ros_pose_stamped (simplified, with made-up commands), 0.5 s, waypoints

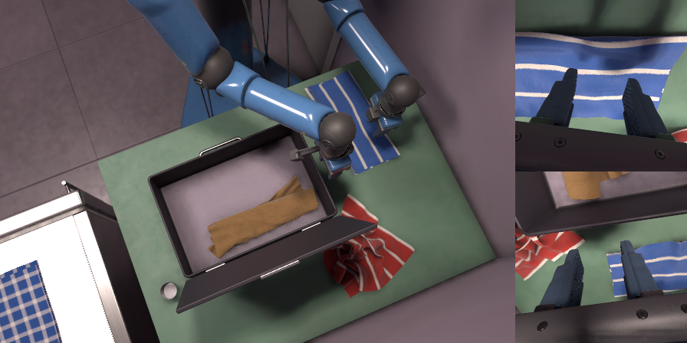R 478 63 177, 11 3 -99, -99 -2 -11, 43. L 396 254 70, -1 -5 -100, 100 -10 0, 52. Base. Camera 674 -210 1339, -21 8 -97, 37 93 0
right_pose: {position: {x: 0.4782, y: 0.0631, z: 0.1773}, orientation: {x: -0.713, y: 0.699, z: -0.028, w: 0.051}}
right_gripper: {position: 0.0429}
left_pose: {position: {x: 0.3961, y: 0.2536, z: 0.0700}, orientation: {x: 0.741, y: 0.671, z: -0.021, w: 0.017}}
left_gripper: {position: 0.0518}
base: {forward: 0.0000, left: 0.0000, turn_left: 0.000}

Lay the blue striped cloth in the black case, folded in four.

right_pose: {position: {x: 0.4776, y: 0.1153, z: 0.1484}, orientation: {x: -0.712, y: 0.701, z: 0.003, w: 0.046}}
left_pose: {position: {x: 0.4364, y: 0.2708, z: 0.0894}, orientation: {x: 0.722, y: 0.690, z: -0.039, w: 0.031}}
left_gripper: {position: 0.0480}
base: {forward: -0.0001, left: 0.0000, turn_left: 0.000}
